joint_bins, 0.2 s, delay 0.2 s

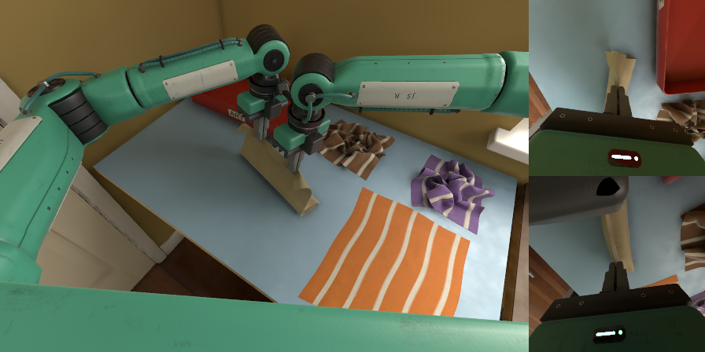R joints 93 26 -98 109 -86 80 -140, 496 -36 113, -6 6 -100, 67 -74 -8, 2. L joints 78 20 -78 90 81 -102 -70, 591 48 112, -6 7 -100, 66 -74 -9, 2. Torso joints 553. Base. Head 4 54. Camera 129 5 574, 58 4 -81, 7 -100 0

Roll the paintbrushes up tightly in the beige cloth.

124 133 128 124 129 125 118 7 128 119 125 114 126 128 123 7 128 128 128 128 128 128
